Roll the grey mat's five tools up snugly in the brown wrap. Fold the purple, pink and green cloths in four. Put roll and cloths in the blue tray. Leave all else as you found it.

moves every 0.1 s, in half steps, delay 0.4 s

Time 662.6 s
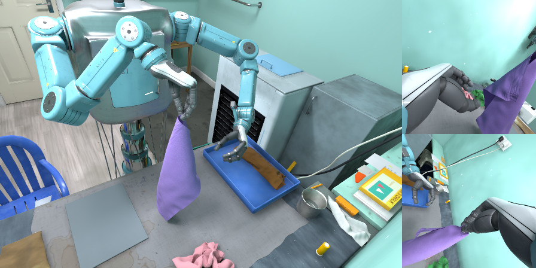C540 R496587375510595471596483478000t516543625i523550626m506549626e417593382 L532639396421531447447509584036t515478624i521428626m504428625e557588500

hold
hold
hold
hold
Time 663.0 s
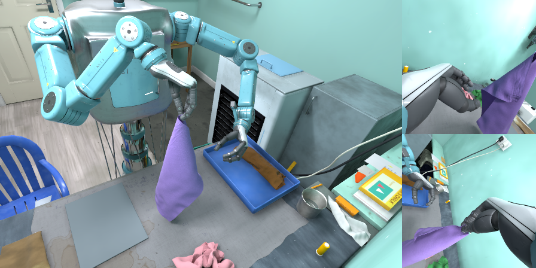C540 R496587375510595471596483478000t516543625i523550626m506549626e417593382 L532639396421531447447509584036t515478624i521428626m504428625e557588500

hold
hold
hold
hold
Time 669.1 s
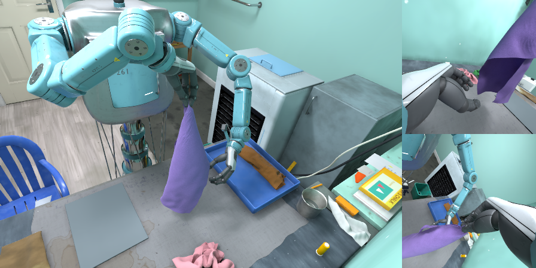C540 R498581382525596492559491581000t515544625i523549625m506549626e418574378 L524668395419547464462505592036t515478624i521428626m504428625e549598483

hold
hold
hold
hold
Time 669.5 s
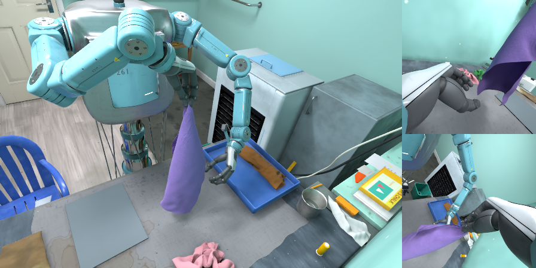C540 R498581382525596492559491581000t515544625i523549625m506549626e418574378 L524668395419547464462505592036t515478624i521428626m504428625e549598483

hold
hold
hold
hold
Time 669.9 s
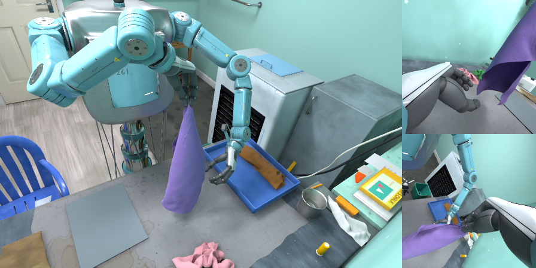C540 R498581382525596492559491581000t515544625i523549625m506549626e418574378 L524668395419547464462505592036t515478624i521428626m504428625e549598483

hold
hold
hold
hold
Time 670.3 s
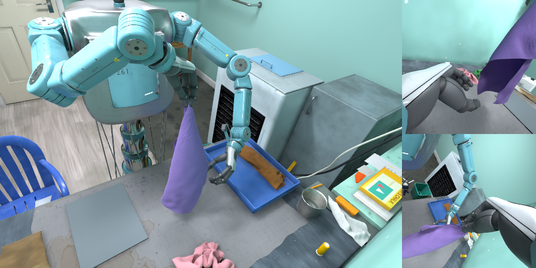C540 R498581382525596492559491581000t515544625i523549625m506549626e418574378 L524668395419547464462505592036t515478624i521428626m504428625e549598483

hold
hold
hold
hold
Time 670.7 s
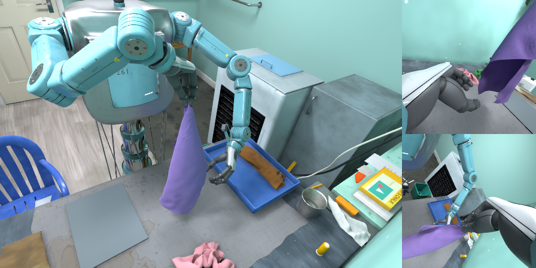C540 R498581382525596492559491581000t515544625i523549625m506549626e418574378 L524668395419547464462505592036t515478624i521428626m504428625e549598483

L483502502502498501500
L465502505503496502500
L456502505503496502500
L456502501502496501500
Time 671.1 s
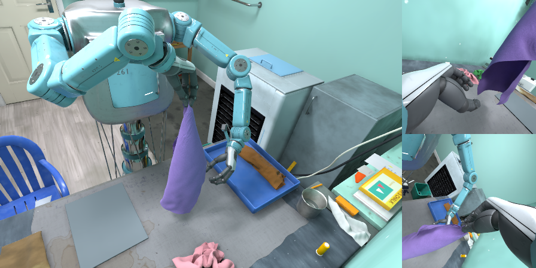C540 R498581382525596492559491581000t515544625i523549625m506549626e418574378 L524668395419547464462505592036t515478624i521428626m504428625e549598483

L456504496502496501500
L461504492502496501500
L466504490502496501500
L469504490502498501500
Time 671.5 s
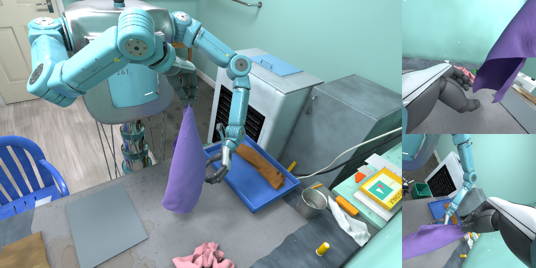C540 R498581382525596492559491581000t515544625i523549625m506549626e418574378 L519668395420547463460503592036t515478624i521428626m504428625e550599486

L473504487502498501500
L473504487502498501500
L473504487
L477504487
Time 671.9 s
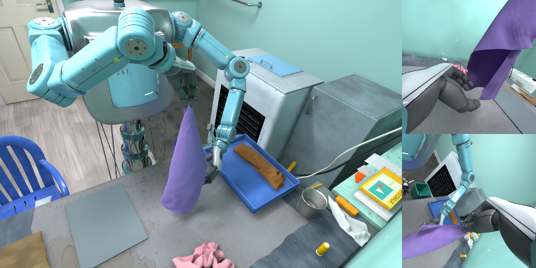C540 R498581382525596492559491581000t515544625i523549625m506549626e418574378 L510669394420547462458502591036t515478624i521428626m504428625e548603488

L486502492
L495500497
hold
Lt500496500i500504500m500503500
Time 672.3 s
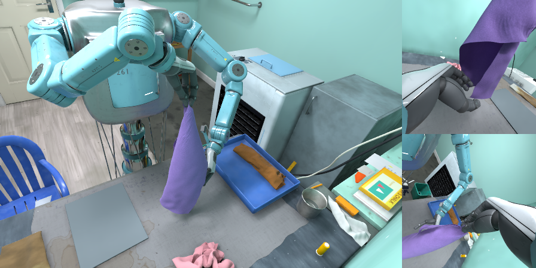C540 R498581382525596492559491581000t515544625i523549625m506549626e418574378 L504670391420547461457501590036t515478624i521428626m504428625e546607487

Lt500494500i500506500m500505500
Lt500498500i500501500m500501500
Lt500493499i500504499m500502499
Lt500498500i500503500m500503500
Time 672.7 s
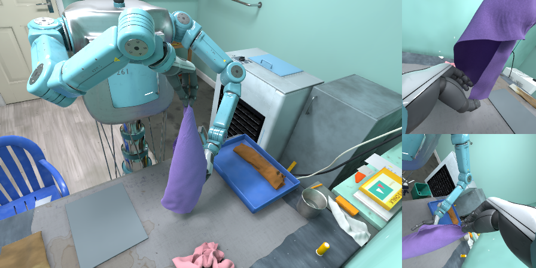C540 R498581382525596492559491581000t515544625i523549625m506549626e418574378 L502670390420547461457501590036t515478624i521428626m504428625e545608487

Lt500496500i500505500m500505500
Lt500497500i500504500m500504500
Lt500499500i500501500m500501500
Lt500492498i499505498m500502499
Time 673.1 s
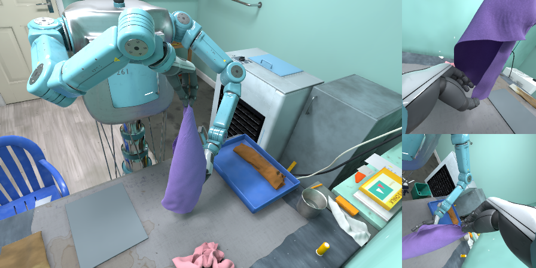C540 R498581382525596492559491581000t515544625i523549625m506549626e418574378 L503670390420547461457501590027t515474624i521432625m504431625e545608487

Lt500499500i500501500m500502500
Lt500496499i500503500m500502500
Lt501489497i500507498m500504499
Lt500499500i500502500m500504500
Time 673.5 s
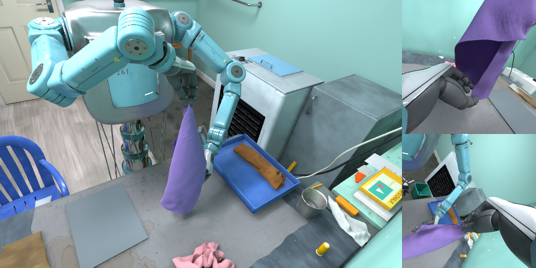C540 R498581382525596492559491581000t515544625i523549625m506549626e418574378 L503670390420547461456501590018t516470624i521437625m504436625e545608487

Lm500502501
Lt499500500i500501500m500501500
Lt499503501i500500501m500501500
Lt500499500i500501500m500502499
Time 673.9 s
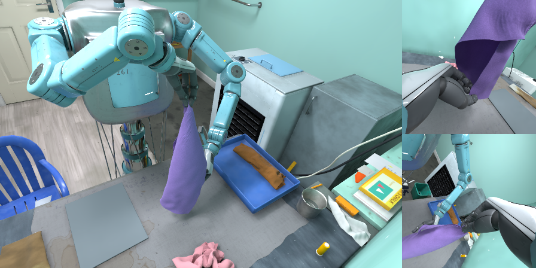C540 R498581382525596492559491581000t515544625i523549625m506549626e418574378 L503670390421547461456501590008t516463623i521441624m504438625e545608487

Lt501491497i500506498m500505498
Lt500501501i500501500m500499500
Lt501495499i500504499m500501500
Lt501489496i499508497m500503499
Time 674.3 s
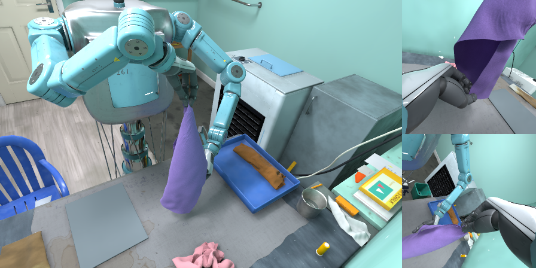C540 R498581382525596492559491581000t515544625i523549625m506549626e418574378 L503670390421547461456501590007t515464623i521442625m504441625e545608487

Lt502484494i499510496m500506498
Li499510496m500505498
L499500497t502485494i499511496m500504499
hold
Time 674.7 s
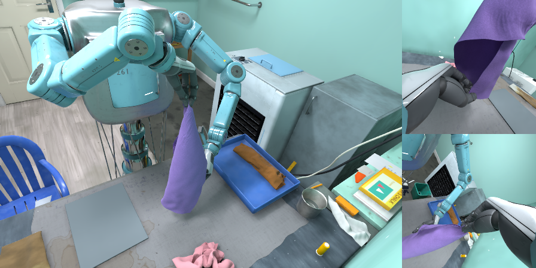C540 R498581382525596492559491581000t515544625i523549625m506549626e418574378 L503670390420547461456501590000t516460623i521446624m504443624e545608487

Lt502484493i500512495m500504498
hold
Li500513495m501504498
Li499512495
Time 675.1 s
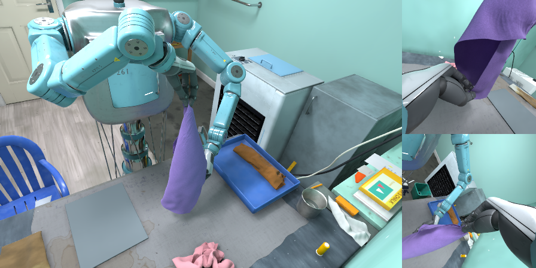C540 R498581382525596492559491581000t515544625i523549625m506549626e418574378 L503670390420547461456501590000t515457622i520447624m504447623e545608487

Lt502484493
Li498512495
hold
Lm500505499
Lt502483493
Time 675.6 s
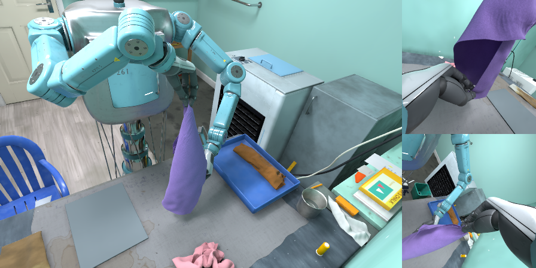C540 R498581382525596492559491581000t515544625i523549625m506549626e418574378 L502670390420547461457501590000t516457622i522448624m504447623e545608486

Lm500505498
hold
Lt502482492i499513494
hold
hold
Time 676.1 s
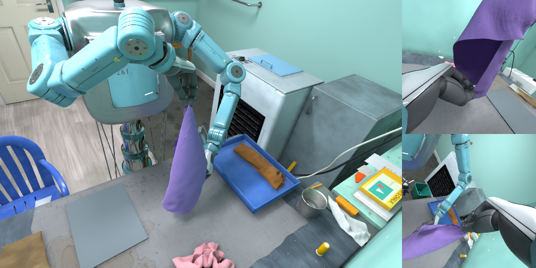C540 R498581382525596492559491581000t515544625i523549625m506549626e418574378 L502670390420547461457501590000t515457622i521448624m505448624e545608486

R498500499500506500500
R497500498500514500500 L499498502
R494500499501524503500 L499496502503498499500
R490500497503532504500 L500494500
R489502496503536502500 L500492500
R485504494505536503500 L499490502501500498500
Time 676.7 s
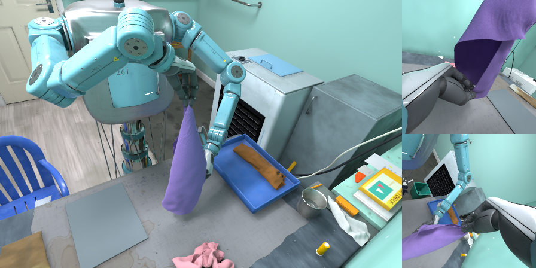C540 R498581381525596491561491579000t515544625i523549625m506549626e417574378 L502670390420547461457501590000t515457623i521448625m505448624e545608486

R483504493505536503500 L501490503
R483504493507536504500 L500488504499498497500
R482504492507536504500 L501488503500498496500
R478506490507536504500 L500486504502498497500
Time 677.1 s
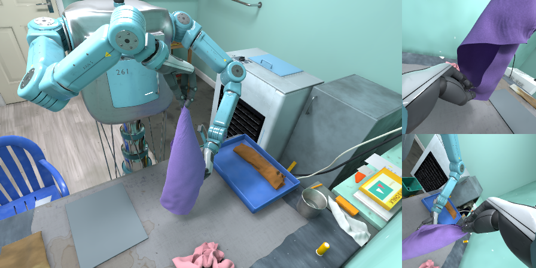C540 R496581381521597488578491562000t515543625i523549625m506549626e413576376 L502669390421548461456500590000t515457623i521448625m505448624e545608488

R478506490507536504500 L499484502
R476508489508536502500 L500484504501498498500
R476508489508536502500 L500484504502498497500
R475508488510536503500 L500484504502498497500
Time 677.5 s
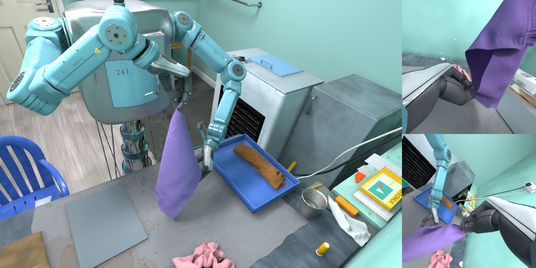C540 R492582379515598487591491539000t515543625i523550625m506549626e407578374 L503666391423550461455500589000t515457623i522448625m505448624e546609491

R473508487511536501500 L500482504502498497500
R470508488509536500500 L502480505502498497500
R468510487510536499500 L502478505502498497500
R469510485512536500500 L502476505502498497500
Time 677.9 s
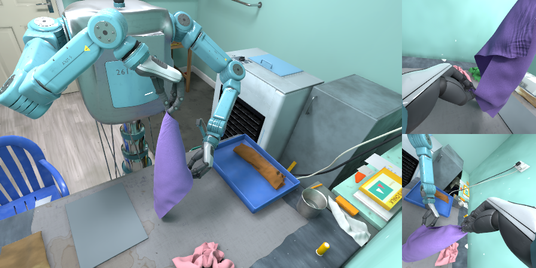C540 R486584377510599490599492513000t515543625i523550625m506549626e402580373 L503663392424552460454500589000t516457623i522448625m505448624e546610495

R466514483513534498500 L502476508502496497500
R464516482513534498500 L504474509503496495500
R461516483513534498500 L504472509503496495500
R461516483514534496500 L504470509503496495500
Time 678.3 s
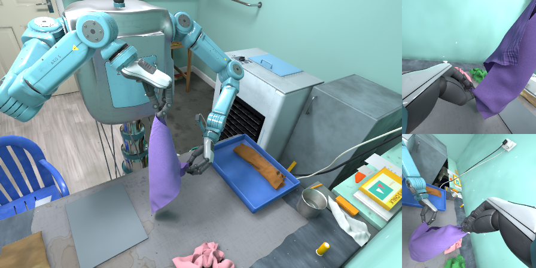C540 R480586374508600495599491486000t515543625i523550625m506549626e396582372 L503659393426554460452500588000t516457623i522448625m505448624e545612499

R457520483513534493500 L503470511503498495500
R453524482513534493500 L503468511503498495500
R449528480514534492500 L503468511504496493500
R446532479514534492500 L499468513505496491500
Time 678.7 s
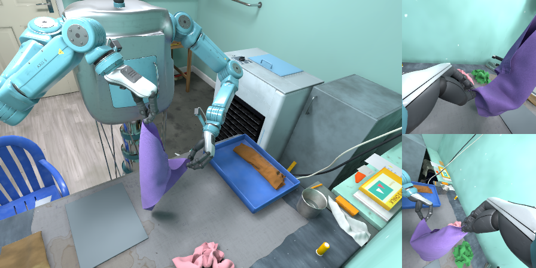C540 R473588371509600502593492464000t515543625i523549625m506549626e388585371 L504654394429558459450500587000t516457623i522448625m505448624e545614504

R440536480513530489500 L495470513506498490500
R439538482511526488500 L493474512506500490500
R439542486510520490500 L490478513506500490500
R443546491509516492500 L488482516506500490500
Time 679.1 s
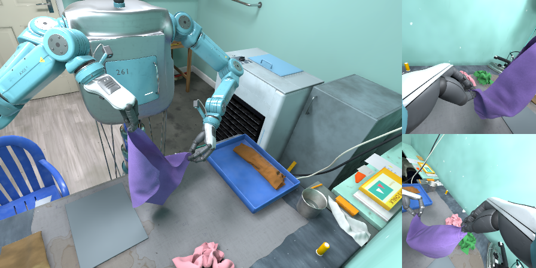C540 R463594367517598509579492439000t515543625i523550625m506549627e377590373 L505647397434562459447500585000t516457623i522448625m505448624e546613507

R448548498508514493500 L487484518507500488500
R451550502507512492500e417500541 L487486518505500487500
R451550502507510492500 L485488519505500487500
R451550505506508494500 L484490521505500487500
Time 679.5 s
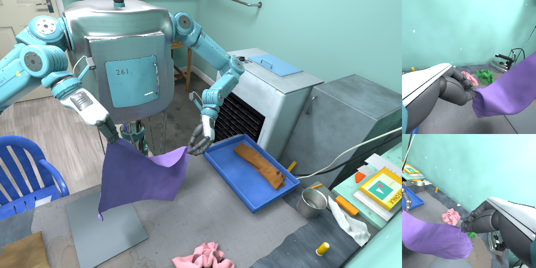C540 R450602364527595513566491425000t515543626i523549625m506550627e360596378 L503642400439569461447501585000t516457622i522448625m505448624e547611507

R452552507506508494500 L483490522503500486500
R453554506504508493500 L485492523503500486500
R455554507504506493500 L483494522505500487500
R454554508504504493500 L483494522505500487500
